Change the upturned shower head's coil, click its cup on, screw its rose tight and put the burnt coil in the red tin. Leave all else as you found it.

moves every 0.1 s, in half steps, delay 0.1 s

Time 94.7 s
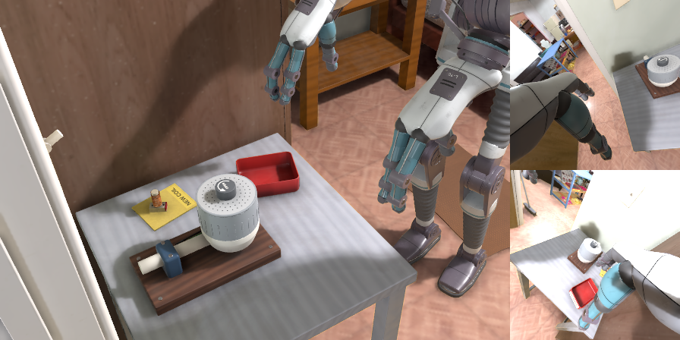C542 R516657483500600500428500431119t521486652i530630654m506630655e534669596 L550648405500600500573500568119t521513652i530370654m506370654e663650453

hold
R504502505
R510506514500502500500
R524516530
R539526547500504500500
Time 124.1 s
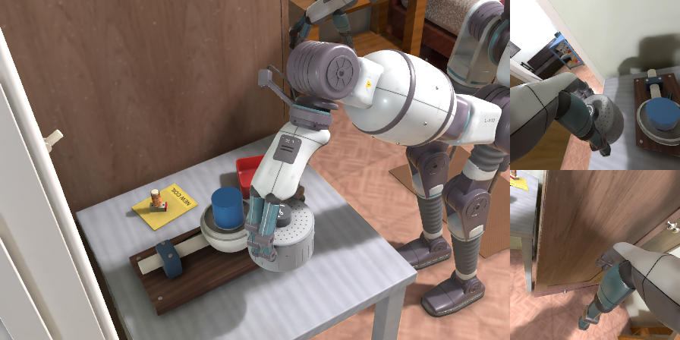C542 R533699580500600500401500513119t521486652i530630654m506630655e607677678 L499681408501600499555500583106t521508653i530381655m506381655e612676466

L502592501502514501500
L500588500501512503500
L500574500499510502500
L502554501500508500500
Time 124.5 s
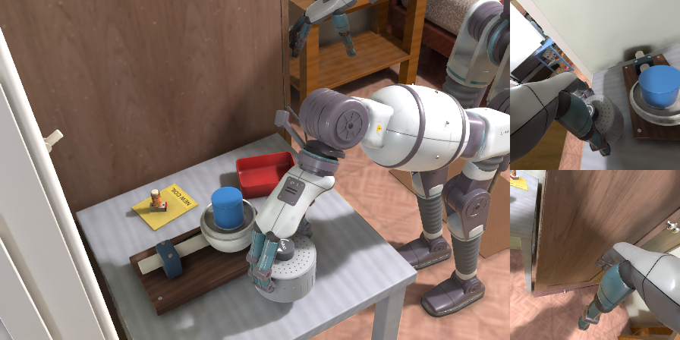C542 R533699580500600500401500513119t521486652i530630654m506630655e607677678 L499699408500600500564500577106t521508653i530381655m506381655e619680468

L502534501t501492502m500503500
L500520500
L500510500
hold
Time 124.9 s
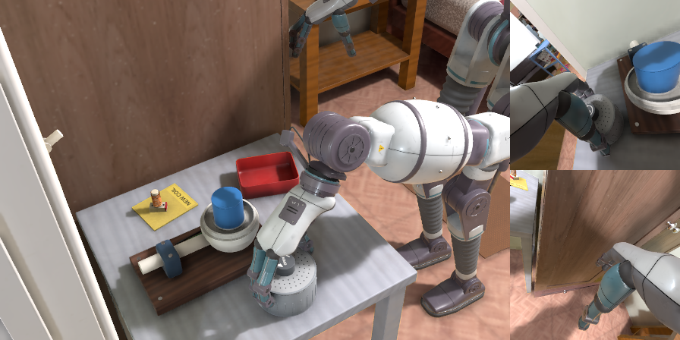C542 R533698580500600500401500513119t521486652i530630654m506630655e607677677 L499705408500600500566500575107t521509653i530381655m506382655e620680468

hold
hold
L500502500t501494502i500506501m500501500
L500500500t500498500i500502500
L500500500t499500500i500499500m500499500
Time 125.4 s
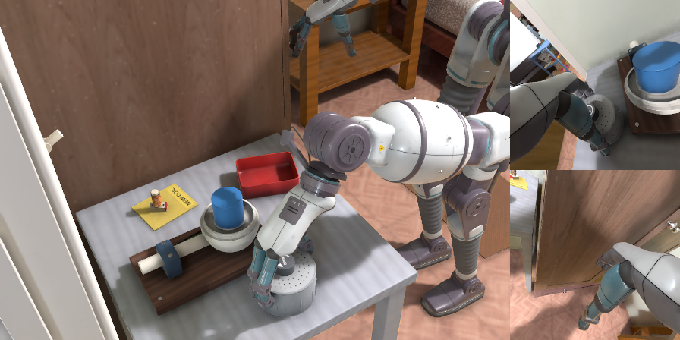C542 R533699580500600500401500513119t521486652i530630654m506630655e607677678 L499705408500600500566500575108t521509653i530381655m506382655e620680468

Lt499500500
Lt500501500i500499500m500499500
L500498500t500501500i500499500m500498500
L500492500t501503499i500497500m500497500
L500482500t501504498i500496500m500496500
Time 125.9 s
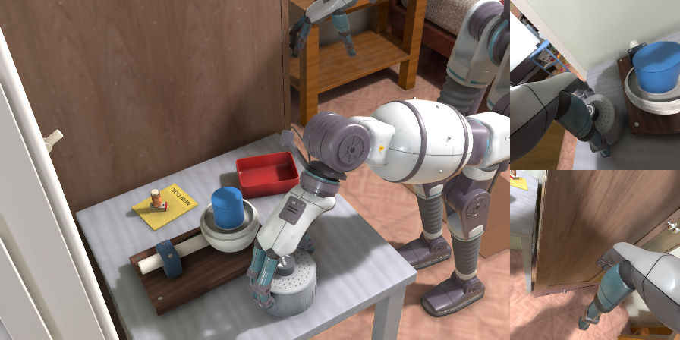C542 R533699580500600500401500513119t521486652i530630654m506630655e607677678 L500705408500600500566500575111t521511653i530379655m506380655e620680468

L500468500t500503499i500496500m500495500
L500458500i500496500m500494500
L500464500t500500501i500497500
L500476500t500498501i500498500
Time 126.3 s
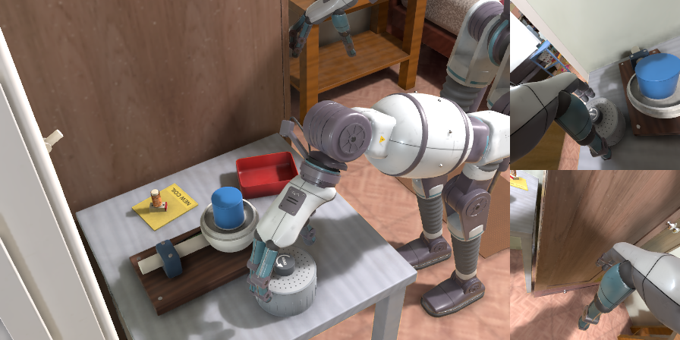C542 R533699580500600500401500513119t521486652i530630654m506630655e607677677 L499698408500600500566500575119t521514652i530373654m506373655e618679467

L500490500
hold
hold
L500490500t500497501i500503501
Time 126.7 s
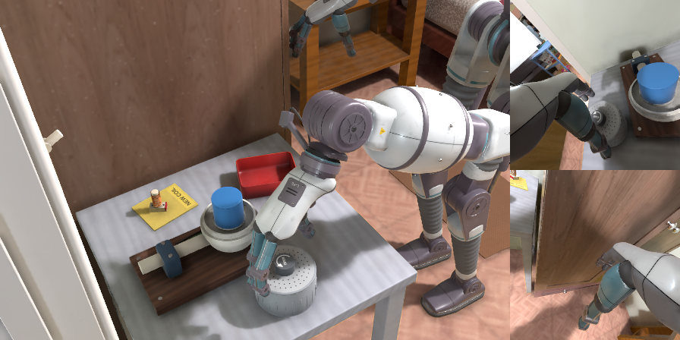C542 R533699580500600500401500513119t521486652i530630654m506630655e607677678 L499695408500600500566500575119t521512652i530372654m506372655e618679466

L500474500t500494501i500506501m500504500
L499448502t500491501i500509501m500507500e492490483
L496432507500504500500t500490500i500510499m500510499
L481428521500514500500t500490499i500509499m500511499
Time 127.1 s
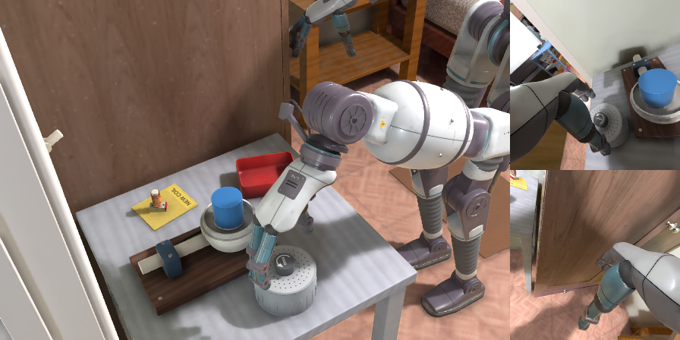C542 R533699580500600500401500513119t521486652i530630654m506630655e607677677 L499688409500600500566500575105t522504654i530380655m506377655e616677463

L464436541500526500500t500490500i500509500m500511500
L447462559500536500500t500490500i500509500m500511500
L437486571502544501500t500494500i500510500m500511500
L432498575503548499500t500496500i500504500m500505500
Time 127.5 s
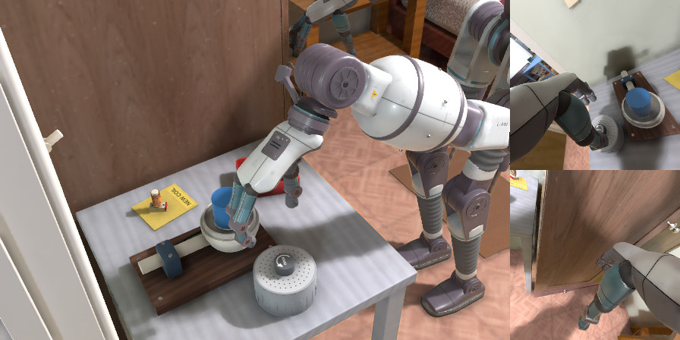C542 R533699580500600500401500513119t521486652i530630654m506630655e607677677 L490676419500600499581500559080t522492653i530392655m506391654e609673461

L434502572502548501500t500497500i500504500m500505500
L445514562502540501500t500496500
L460532546502530501500
L477544524502516501500t500494500i500504500m500502500
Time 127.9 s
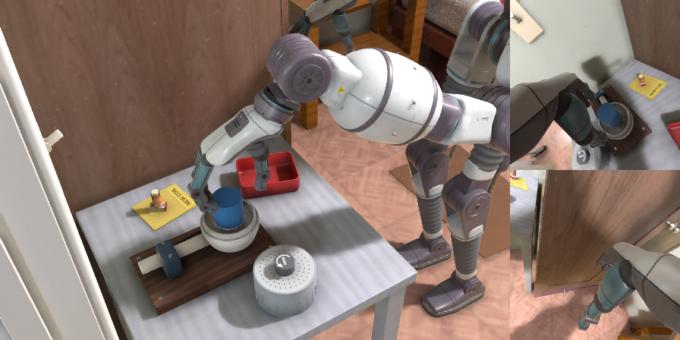C542 R533699580500600500401500513119t521486652i530630654m506630655e607677677 L478678433501600500595500530070t522488653i530398655m506397654e603670462

L493552507t499500500i500501500m500501500
L503546499t499500500
L503530499t500501500
L500514500i500499500
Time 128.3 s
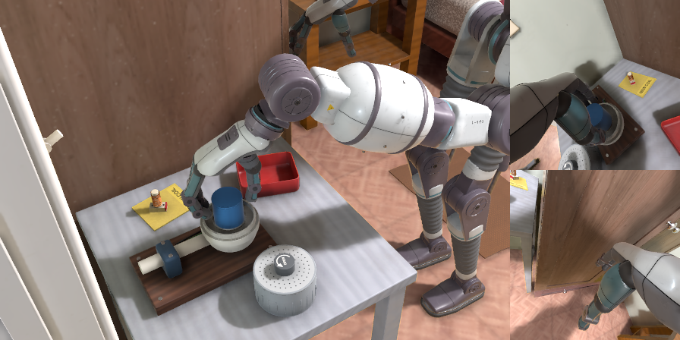C542 R533699580500600500401500513119t521486652i530630654m506630655e607677677 L476688435500600500597500526067t521486653i530399655m506399654e605672463

L500508500
hold
hold
Lt500498500i500502500m500502500
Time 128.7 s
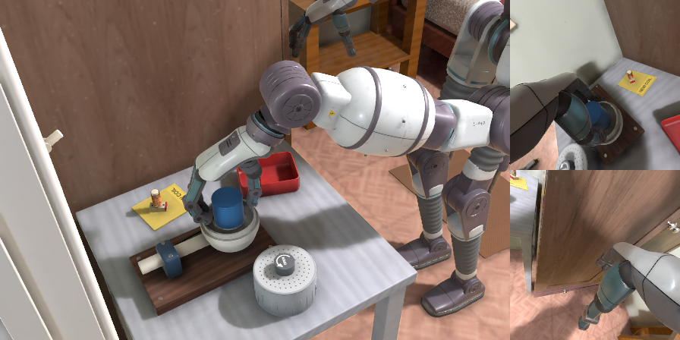C542 R533699580500600500401500513119t521486652i530630654m506630655e607677677 L476689435500600500597500526067t521486653i530399655m506399654e605672464

Lt500495500i500505500m500505500
Lt500492500i500509500m500508500
Lt500489500i500510500m500510500
Lt500489500i500511500m500511500
Lt500491500i500499500m500505500
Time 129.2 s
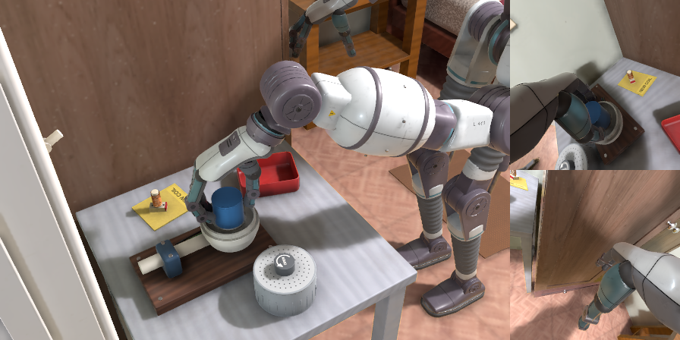C542 R533699580500600500401500513119t521486652i530630654m506630655e607677677 L476689435500600500597500526050t521477653i530406655m506408654e605672464

Lt500496499i500504499m500501499
Lt501482496i500513497m500505498
Lt503470492i499522495m501510497
Lt503467491i499524495m501512497
L500498500t503466490i499526494m501513496
L500492500
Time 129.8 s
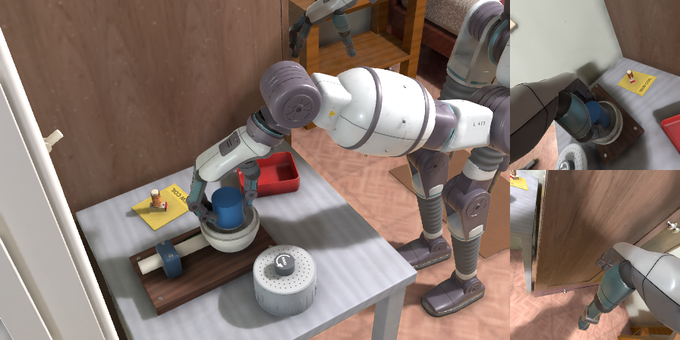C542 R533699580500600500401500513119t521486652i530630654m506630655e607677677 L476689435500600500597500526046t522475653i530408655m506409654e605672464

L500486500
L500484500i499525494
L500484500
L500482500
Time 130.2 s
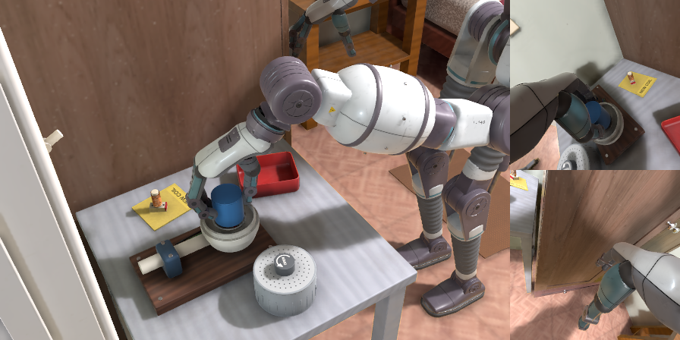C542 R533699580500600500401500513119t521486652i530630654m506630655e607677677 L476687435500600500597500526046t522475653i530408655m506410654e604672463

L498482499
L500484500
L500484500
hold
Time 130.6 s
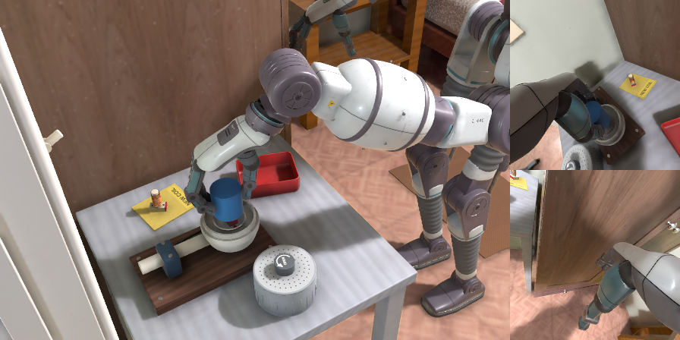C542 R533699580500600500401500513119t521486652i530630654m506630655e607677677 L476683435500600500597500526046t522475653i530408655m506410654e603671462

hold
hold
hold
L500488500
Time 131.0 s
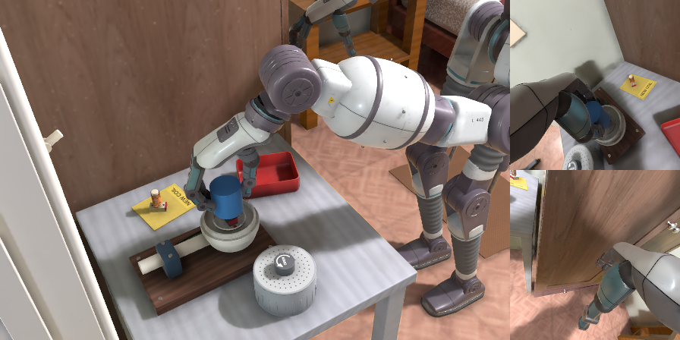C542 R533699580500600500401500513119t521486652i530630654m506630655e607677677 L476682435500600500597500526046t522475653i530408655m506410654e603671462

L504474501
L519462503
L541462510
L569474519
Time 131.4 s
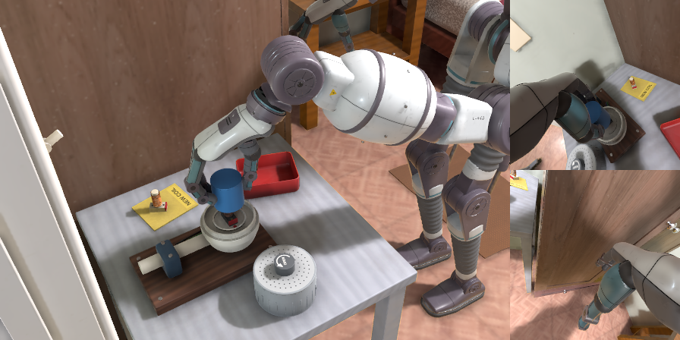C542 R533699580500600500401500513119t521486652i530630654m506630655e607677677 L479676435500600500597500526046t522475653i530408655m506410654e605671461

L590490523
L599500524
L597504523
L588520522
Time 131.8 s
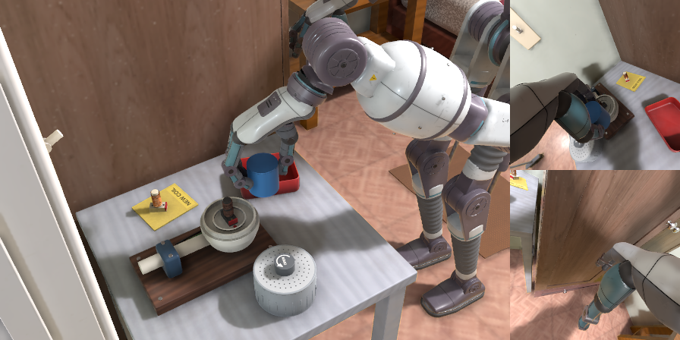C542 R533699580500600500401500513119t521486652i530630654m506630655e607677678 L498674440499600500597501526046t522475653i530408655m506410654e622678461

L578540520
L552562512e566526527
L526578505
L508586503
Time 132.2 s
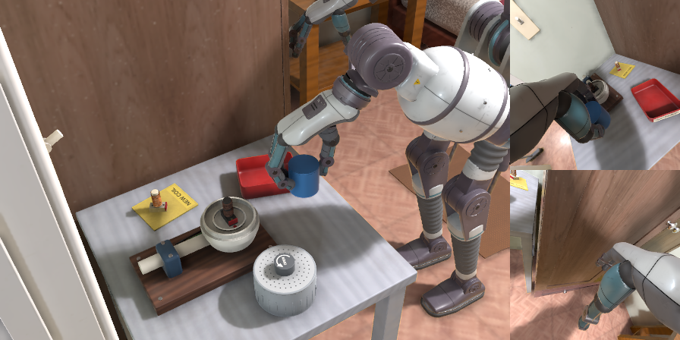C542 R533699580500600500401500513119t521486652i530630654m506630655e607677678 L512684444499600500597500526046t522475653i530408655m506410654e637683466

L500586500
L500582500
L500576500
L500560500
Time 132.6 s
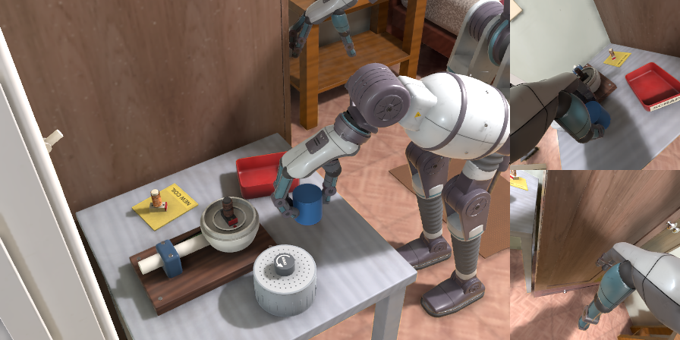C542 R533699580500600500401500513119t521486652i530630654m506630655e607677677 L513702444500600500597500526046t522475653i530408655m506410654e643686471

L502540501
L500524500
L500516500
L500510500
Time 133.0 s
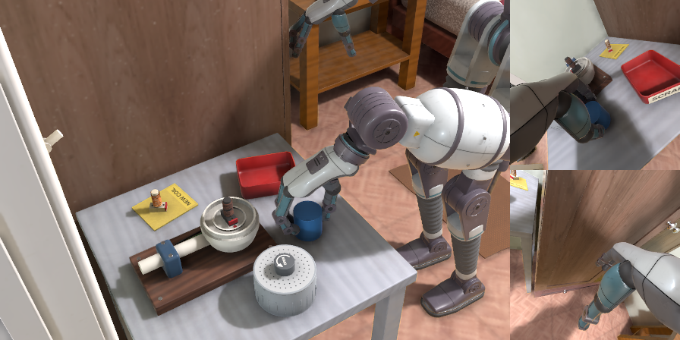C542 R533699580500600500401500513119t521486652i530630654m506630655e607677677 L513710444500600500597500526046t521475653i530409655m506410654e644686472

hold
hold
hold
L500504500t502482497i499513498m500506499
L500500500t500499500i500500501m500500501
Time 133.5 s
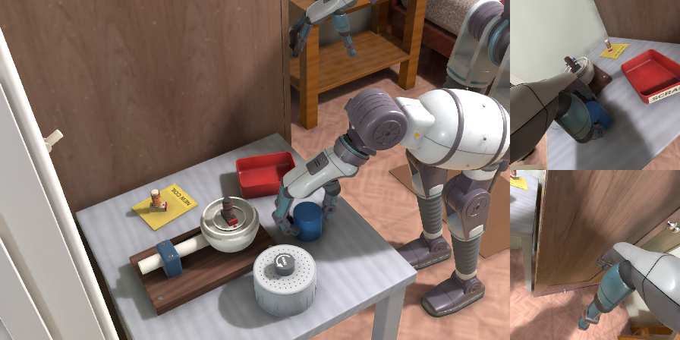C542 R533699580500600500401500513119t521486652i530630654m506630655e607677678 L513710444500600500597500526046t521475653i530409655m506410654e644686472

L500498500t500501500i500499500m500499500
hold
Lt500500499i500500499m500499499
Lt500500499i500499500
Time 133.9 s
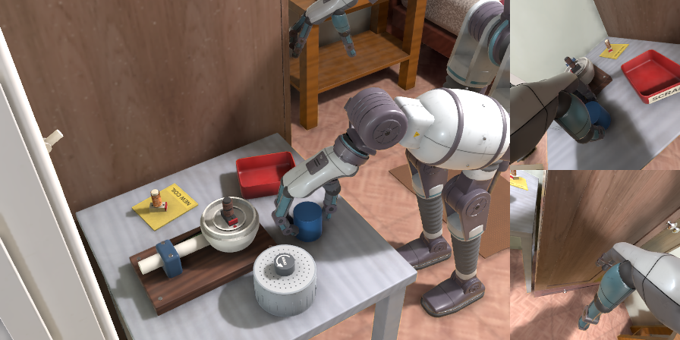C542 R533699580500600500401500513119t521486652i530630654m506630655e607677677 L513710444500600500597500526050t521478653i530407655m506408654e644686472

Lt500504500i500495500m500495500
L500498500t500508500i500491500m500490500
L500488500t500508501
L500474500t500504501i500497500m500496501
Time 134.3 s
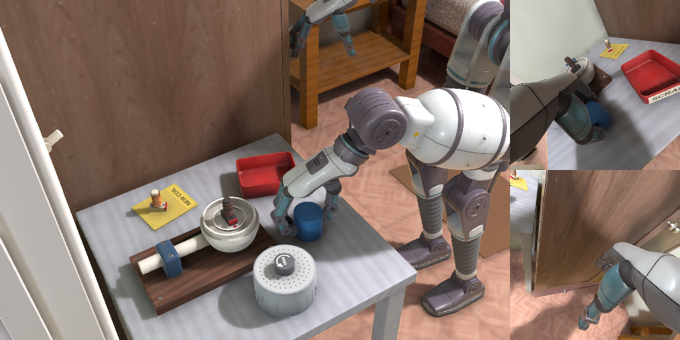C542 R533699580500600500401500513119t521486652i530630654m506630655e607677677 L513709444500600500597500526062t521483653i530400655m506401654e644686472

L500450500
L500428500m500501500
L500414500
L496412499
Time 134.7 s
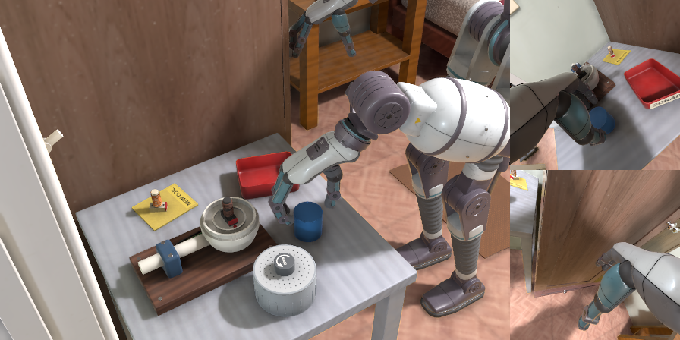C542 R533698580500600500401500513119t521486652i530630654m506630655e607677677 L513697444500600500597500526066t521486654i530399655m506399655e641684468

L480412494e447482479
L462420489e430478478
L433446485e418474480
L415474480e412472485
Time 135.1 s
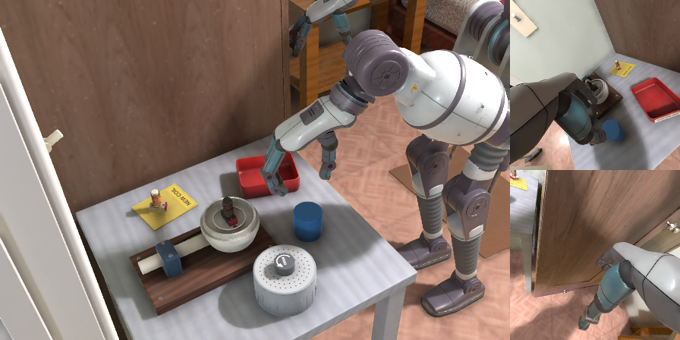C542 R533698580500600500401500513119t521486652i530630654m506630655e607677677 L507679442500600500597500526066t521486654i530399655m506400654e626679463

L403486477
L401494476
L410500477
L422502480
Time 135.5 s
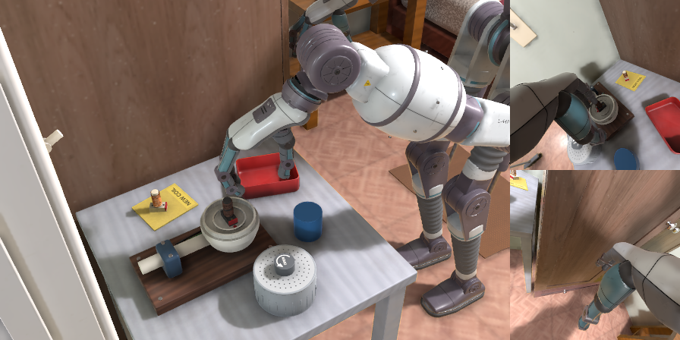C542 R533699580500600500401500513119t521486652i530630654m506630655e607677677 L486676437501600501597499526066t521485654i530399655m506400654e608672461

L446506488
L470512495
hold
hold
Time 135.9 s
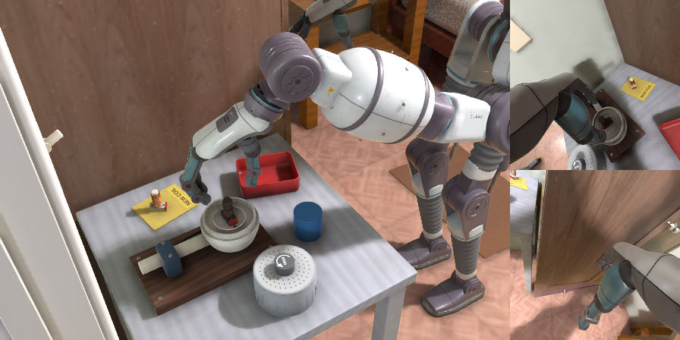C542 R533699580500600500401500513119t521486652i530630654m506630655e607677677 L476678435501600501597499526066t521485654i530399655m506400654e602669461

hold
L500502500
hold
hold
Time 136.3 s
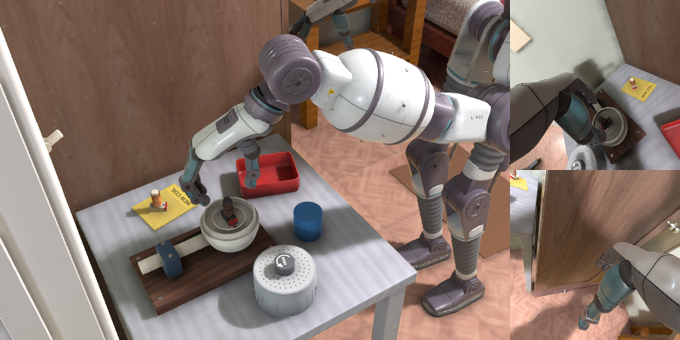C542 R533699580500600500401500513119t521486652i530630654m506630655e607677677 L476678435500600500597500526066t521485654i530399655m506400654e602669461

L500512500t500497500i499503500m500503500
L500526500t500493500i499507500m500507500
L500540500t500490500i500510500m500510500
L501544498t500489500i500511500m500511500
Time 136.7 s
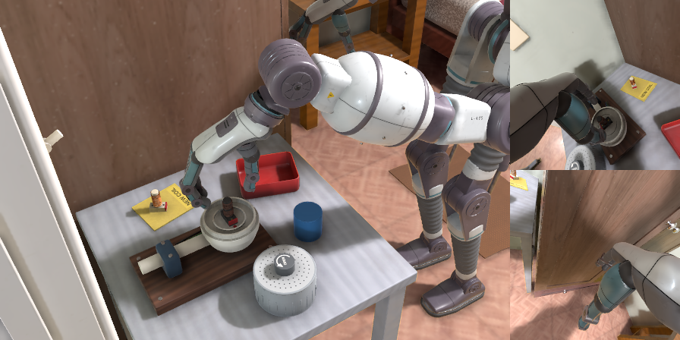C542 R533699580500600500401500513119t521486652i530630654m506630655e607677678 L476682435500600500597500526057t521481654i530403655m506404654e603671462

L500540500t500489500i500511500m500511500
L500530500t500490500i500506500m500505500
L500516500t500496500i500506500m500505500
Lt500496499i500504499m500504500
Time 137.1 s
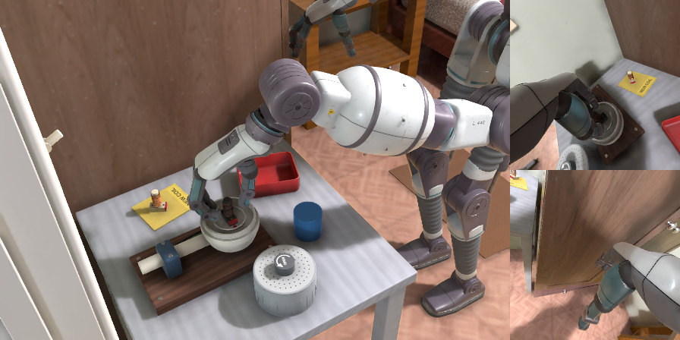C542 R533699580500600500401500513119t521486652i530630654m506630655e607677677 L476689435500600500597500526033t521469654i530415655m506415654e605672463

Lt500497499m500501500
Lt501490497i500506498m500503499
Lt500498500i500502500m500503500
Lt500498501i500502501m500504500
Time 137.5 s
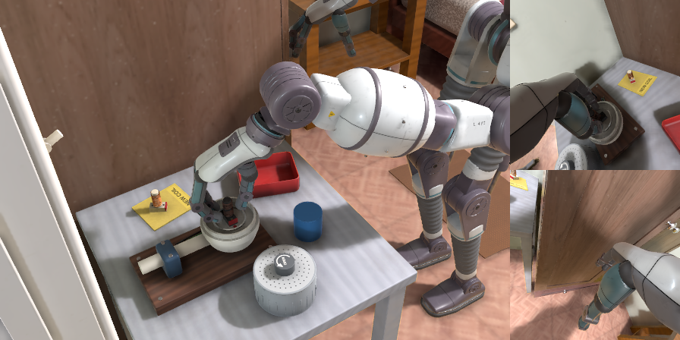C542 R533699580500600500401500513119t521486652i530630654m506630655e607677677 L476690435500600500597500526022t522462652i530421653m506419654e605672463

Li500501501m500504500
Lt500497500i500503500m500505500
Lt500495500i500505500
Lt500495500m500504500
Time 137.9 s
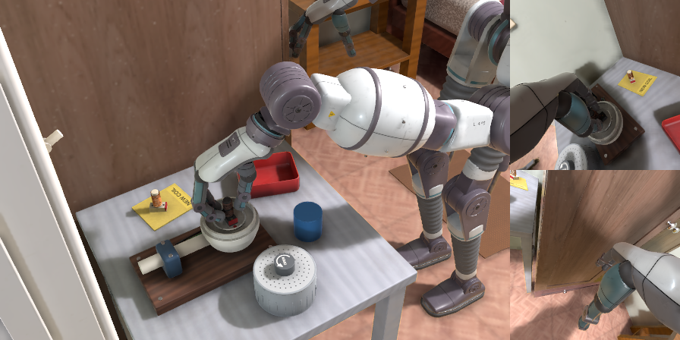C542 R533699580500600500401500513119t521486652i530630654m506630655e607677677 L476690435500600500597500526018t522462653i530423654m506424654e605672463

Lt500499500i500504500m500505500
Lt500501500i500499500
Lm500505501
Lm500505500
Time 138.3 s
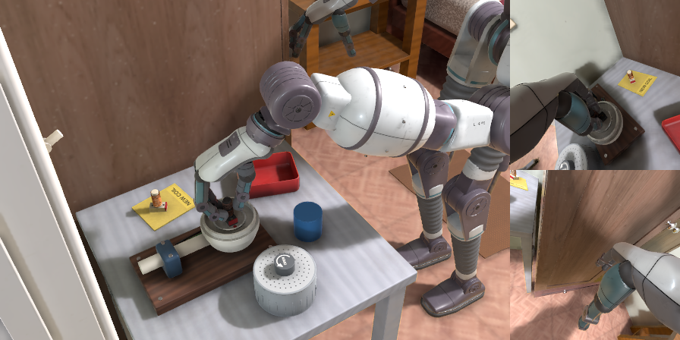C542 R533699580500600500401500513119t521486652i530630654m506630655e607677677 L476690435500600500597500526013t522461654i530425655m506429654e605672463

Lm500505500
Lt500494499i500503499m500501499
Lt501489497i500507498m500502498
hold
